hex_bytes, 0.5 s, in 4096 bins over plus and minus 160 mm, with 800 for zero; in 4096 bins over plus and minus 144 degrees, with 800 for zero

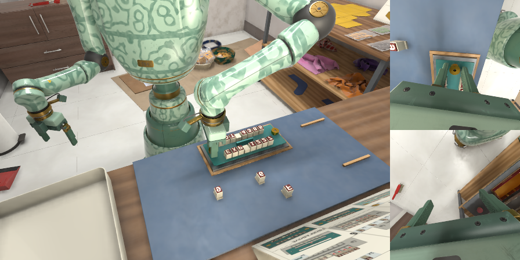R -535 583 594, 0 100 0, 98 0 -22, 110. L 26 529 474, 0 100 1, -20 -1 98, 31. Base. Camera 585, -4 69 73, 100 5 0

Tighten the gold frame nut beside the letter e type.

80080080080080080000080280E8078008014A1B6D800800800
